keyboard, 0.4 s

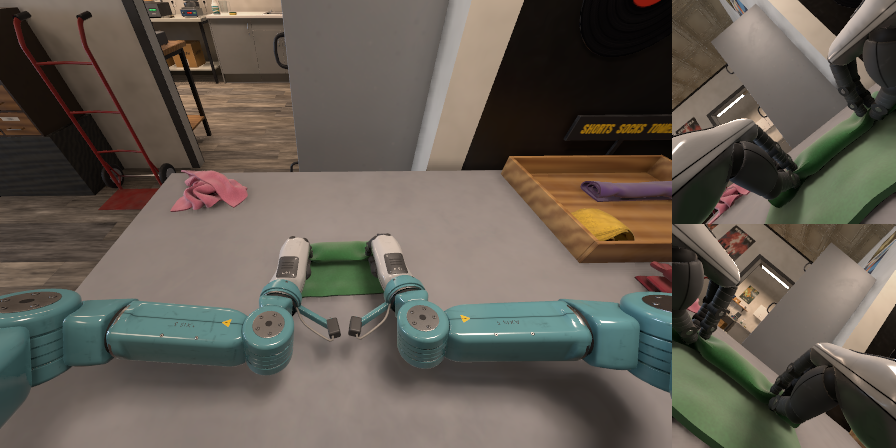R 78 431 368, -11 74 66, -2 -67 75, 0, tips 16 36 124, 23 51 125, 4 52 124. L -63 431 362, 8 74 67, 3 67 -74, 0, tips 16 -35 125, 22 -49 125, 3 -47 126. Base. Head 0 43. Camera 1284, 0 68 73, 100 0 0

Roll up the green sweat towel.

R> z20 thumb -1 -8 1 index 0 8 0 middle 0 7 0
